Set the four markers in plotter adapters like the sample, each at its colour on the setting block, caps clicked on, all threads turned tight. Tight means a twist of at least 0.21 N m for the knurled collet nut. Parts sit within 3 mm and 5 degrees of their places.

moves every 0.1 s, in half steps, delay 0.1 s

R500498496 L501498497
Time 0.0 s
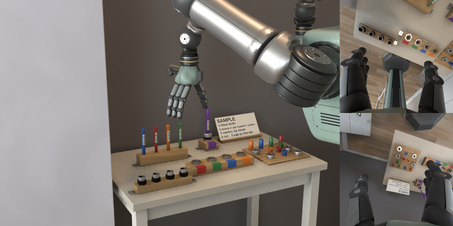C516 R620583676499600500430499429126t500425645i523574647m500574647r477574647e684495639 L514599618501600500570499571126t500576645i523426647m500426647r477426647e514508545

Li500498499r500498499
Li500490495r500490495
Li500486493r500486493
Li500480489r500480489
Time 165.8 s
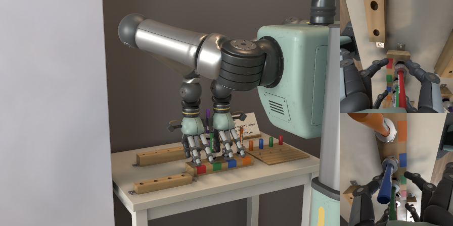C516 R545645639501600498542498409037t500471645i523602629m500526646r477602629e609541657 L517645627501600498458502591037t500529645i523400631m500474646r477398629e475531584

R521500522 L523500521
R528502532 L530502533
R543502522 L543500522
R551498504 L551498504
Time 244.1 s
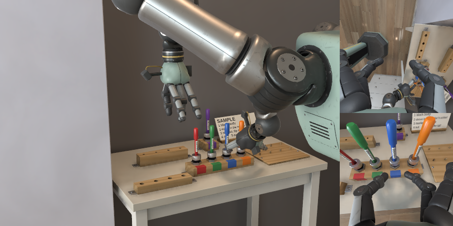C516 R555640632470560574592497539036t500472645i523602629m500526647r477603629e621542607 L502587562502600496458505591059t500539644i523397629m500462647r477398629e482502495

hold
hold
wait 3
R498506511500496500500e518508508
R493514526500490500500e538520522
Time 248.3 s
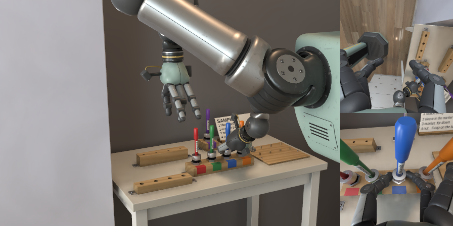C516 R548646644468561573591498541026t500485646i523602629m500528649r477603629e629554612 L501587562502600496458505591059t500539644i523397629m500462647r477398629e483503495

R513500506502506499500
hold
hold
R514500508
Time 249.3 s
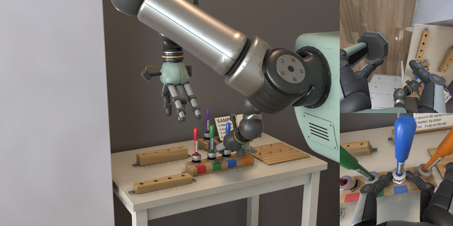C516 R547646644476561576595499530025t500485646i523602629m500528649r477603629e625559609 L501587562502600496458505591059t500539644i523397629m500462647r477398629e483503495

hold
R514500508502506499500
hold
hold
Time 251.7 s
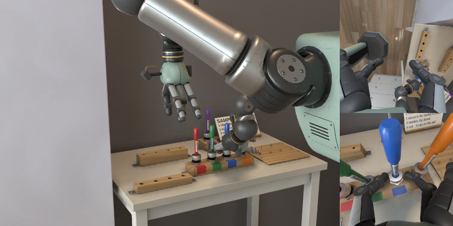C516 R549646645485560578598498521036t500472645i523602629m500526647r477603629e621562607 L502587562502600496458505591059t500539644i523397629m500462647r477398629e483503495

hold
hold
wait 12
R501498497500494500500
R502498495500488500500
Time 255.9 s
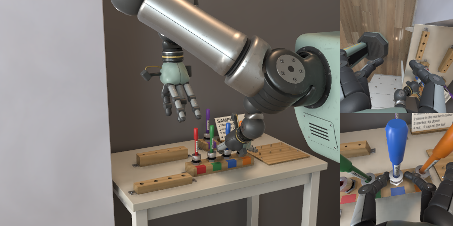C516 R549646646475560576594498533031t500477648i523602629m500526646r477603629e627557610 L501587562502600496458505591059t500539644i523397629m500462647r477398629e483503495

hold
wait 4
R513500512
R512500515
R511500517
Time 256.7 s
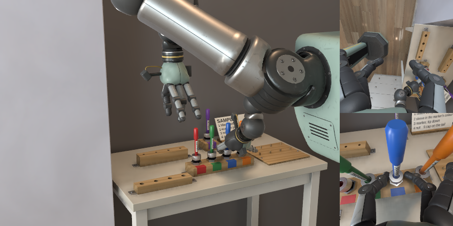C516 R549646646475560576594498533031t500477648i523602629m500526646r477603629e627557610 L501587562502600496458505591059t500539644i523397629m500462647r477398629e483503495

R511500517
hold
hold
hold
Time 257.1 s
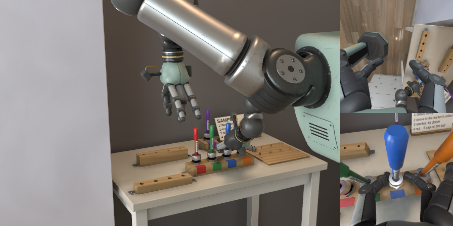C516 R548646648475560576595498532029t500478648i523602629m500525646r477603629e627557610 L501587562502600496458505591059t500539644i523397629m500462647r477398629e483503495

Rm500502500
hold
hold
hold
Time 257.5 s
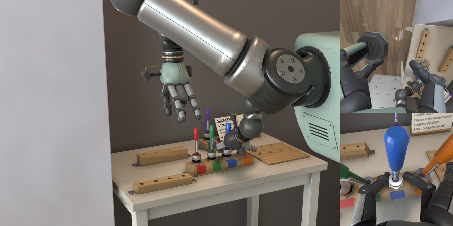C516 R548646648476560576595498532029t500478648i523602629m500525646r477603629e627557610 L501587562502600496458505591059t500539644i523397629m500462647r477398629e483503495

R510500503t500506498m500501500
R507500502t500499500m500500501
R504500500m500501500
R501500497t500499500
Rm500503500
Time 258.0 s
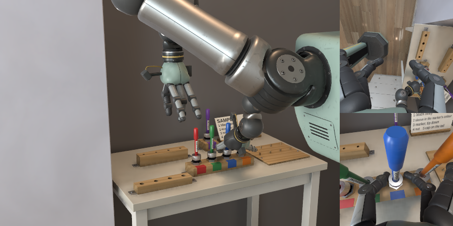C516 R549646648476560576595498532030t500476648i523602629m500524646r477603629e626557610 L502587562502600496458505591059t500539644i523397629m500462647r477398629e483503495

R501498497t500499500m500503500
R501498497t500496499m500507500
Rt500494498m500509500
R503498492m500510500
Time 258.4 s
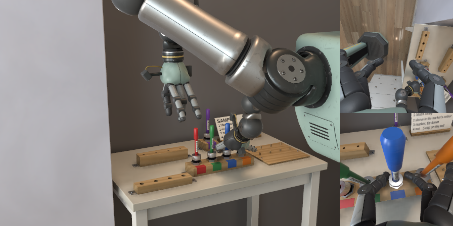C516 R548646648476560576595497532034t500475648i523602629m500526646r477603629e626558610 L502587562502600496458505591059t500539644i523397629m500462647r477398629e483503495

R506498489t500498498
R507500491498490501500m500508501
R508500493498480501500t500501499m500504501
R507498497501474502500
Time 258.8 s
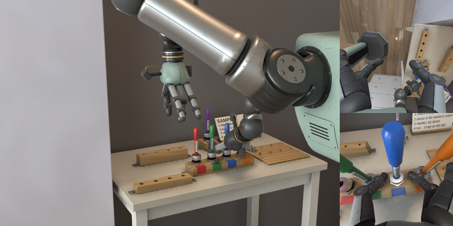C516 R548646646472561575593497537045t500471645i523602629m500534646r477603629e629555611 L501587562502600496458505591059t500539644i523397629m500462647r477398629e483503495

R507500502501476502500
R506498504500486500500m500502501
hold
Rm500502500
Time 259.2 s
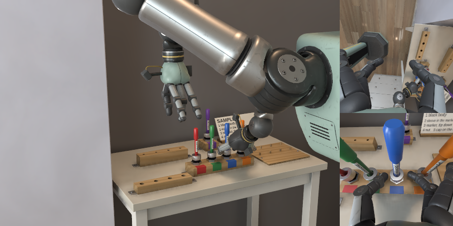C516 R549646645463560571588497548044t500472645i523602629m500534647r477603629e632550613 L502587562502600496458504591059t500539644i523397629m500462647r477398629e483503495

hold
hold
Rm500502500
hold
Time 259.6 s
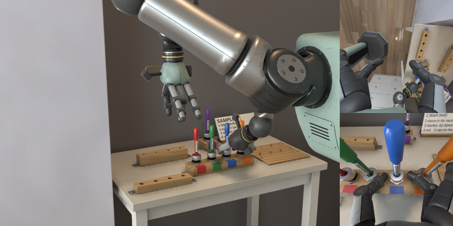C516 R549646645463560571587497548043t500472645i523602629m500533647r477603629e632550613 L501587562502600496458505591059t500539644i523397629m500462647r477398629e483503495

hold
Rm500502501
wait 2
Rm500489500
Rm500486499
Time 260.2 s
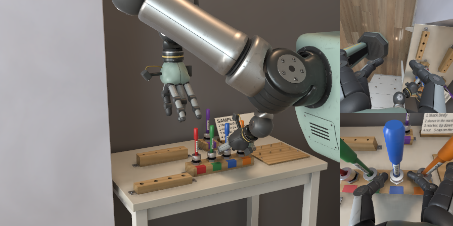C516 R549646645463560571587497548043t500472645i523602629m500532647r477603629e632550613 L502587562502600496458505591059t500539644i523397629m500462647r477398629e483503495

Rm500486498
hold
Rm500494499
Rm500493499
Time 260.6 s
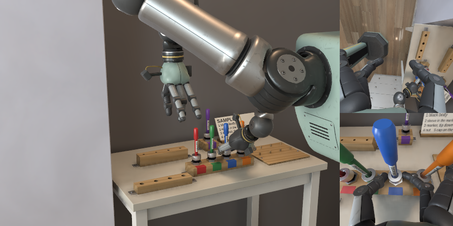C516 R549646646463560571587497549030t500472645i523602629m500520646r477603629e632550613 L502587562502600496458505591059t500539644i523397629m500462647r477398629e483503495

R501498497m500492498
Rm500491498
Rm500490497
Rt500501500m500489497
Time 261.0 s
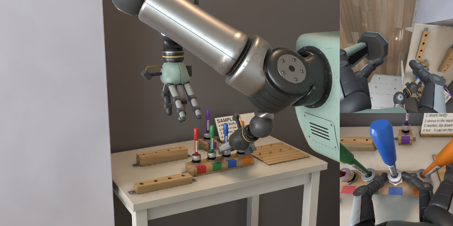C516 R549646646463560571587497549029t500471645i523602629m500518646r477603629e632550613 L502587562502600496458505591059t500539644i523397629m500462647r477398629e483503495

hold
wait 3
Rt500514500
Rt500520499
hold
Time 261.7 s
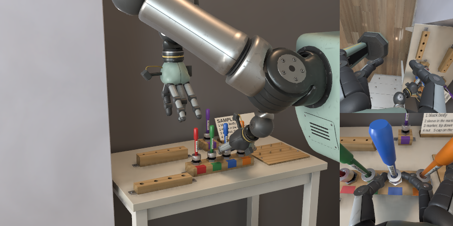C516 R549646646463560571587497549027t500473646i523602629m500518646r477603629e632550613 L502587562502600496458505591059t500539644i523397629m500462647r477398629e483503495

Rt500515498m500486496
Rt500511498m500482494
hold
hold
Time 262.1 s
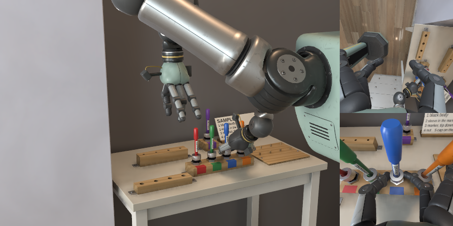C516 R549646645462560570587498549027t500478648i523602629m500522648r477603629e632550613 L501587562502600496458505591059t500539644i523397629m500462647r477398629e483503494

hold
hold
R503500501500508500500
R501500502500518500500
R501500504500524500500
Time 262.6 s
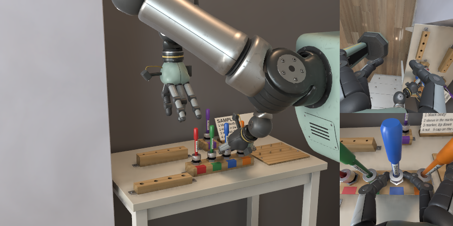C516 R549646645465560572589498545026t500477648i523602629m500521648r477603629e632551613 L502587562502600496458505591059t500539644i523397629m500462647r477398629e483503495

R501498504500524500500
R501498504502522499500
R503498503502520499500
R503498503500518500500
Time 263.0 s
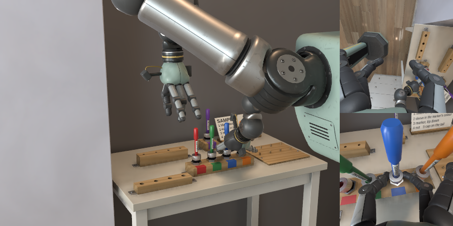C516 R549646646479560577596498528026t500477648i523602629m500520648r477603629e625559609 L501587562502600496458505591059t500539644i523397629m500462647r477398629e483503495

R503498503500516500500
R504498500502510499500
hold
hold
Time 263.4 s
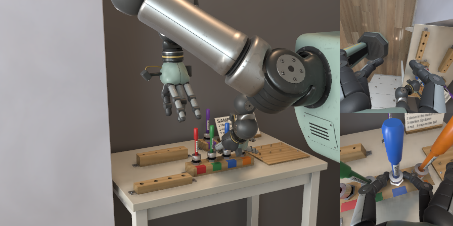C516 R548646646484560578598498521026t500477648i523602629m500520648r477603629e622562607 L501587562502600496458505591059t500539644i523397629m500462647r477398629e483503495

hold
R505498502500502500500
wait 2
R504498500t500506499m500491498
Rt500499500m500499500
Rm500501500
hold
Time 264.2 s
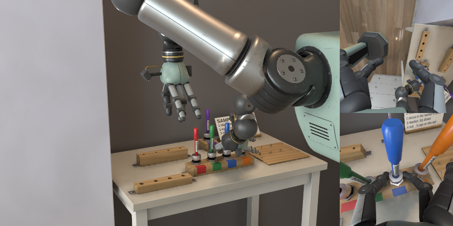C516 R549646646485561578598498521028t500475648i523602629m500521648r477603629e622562607 L502587562502600496458505591059t500539644i523397629m500462647r477398629e483503495

Rt500500499m500501500
Rm500502500
Rt500496499m500505500
R502498495t500494498m500507499
R506494483t500495497m500505499
R509488469t500499498m500501499
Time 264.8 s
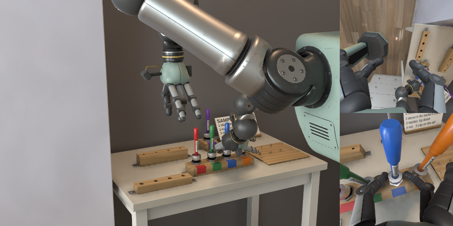C516 R549646646485560578598498521036t500471647i523602629m500525648r477603629e622562607 L502587562502600496458505591059t500539644i523397629m500462647r477398629e483503495

R514480458t500502499
R515468451500496500500m500498500e495486498
R521444449500492500500t500503500e492446501
R527422449500488500500m500499500e491402504
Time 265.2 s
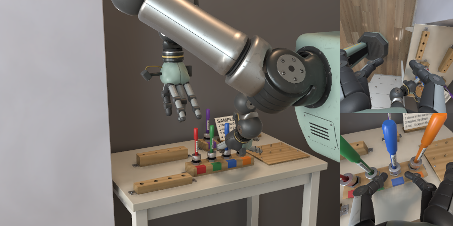C516 R551642637484561578598498522038t500471645i523602629m500526647r477603629e621561607 L502587562502600496458505591059t500539644i523397629m500462647r477398629e483503495

R530414450500484500500e490380497
R531412452502484499500e496378489
R528422457500488500500e499388481
R524434463500490500500e499398475
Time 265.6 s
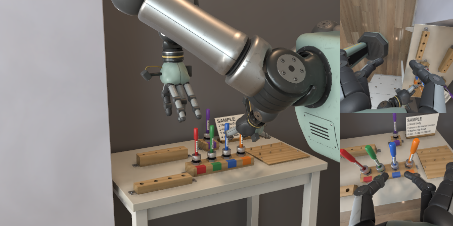C516 R557625626475560576594498533035t500473645i523602629m500526647r477603629e620538607 L502587562502600496458505591059t500539644i523397629m500462647r477398629e483503495

R518452474499492498500e499422475
R512468482e498442477
R507484491500498500500e497470486
hold
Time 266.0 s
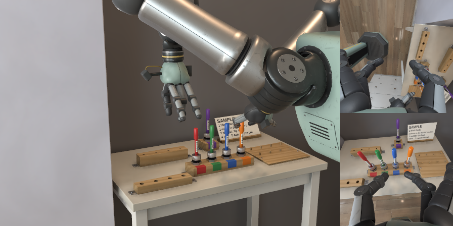C516 R560614620471560574592498538035t500473645i523602629m500526647r477603629e620519601 L502587562502600496458505591059t500539644i523397629m500462647r477398629e483503495

hold
hold
hold
hold
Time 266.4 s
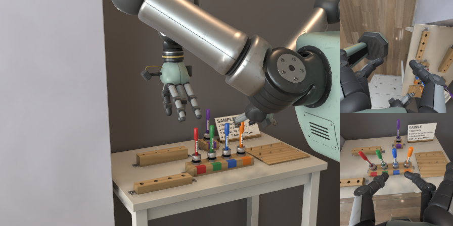C516 R560613620470560574592498539035t500473645i523602629m500526647r477603629e620518601 L502587562502600496458505591059t500539644i523397629m500462647r477398629e483503495

hold
hold
hold
hold
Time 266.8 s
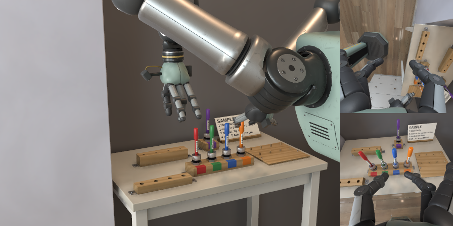C516 R560613620470560574592498539035t500473645i523602629m500526647r477603629e620518601 L502587562502600496458505591059t500539644i523397629m500462647r477398629e483503495

R504498499
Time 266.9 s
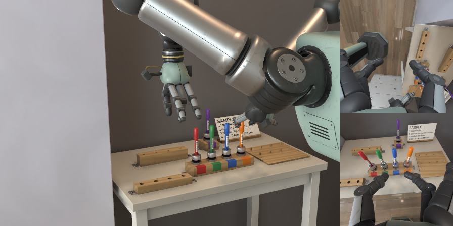C516 R560613620470560574592498539035t500473645i523602629m500526647r477603629e620518601 L502587562502600496458505591059t500539644i523397629m500462647r477398629e483503495

done
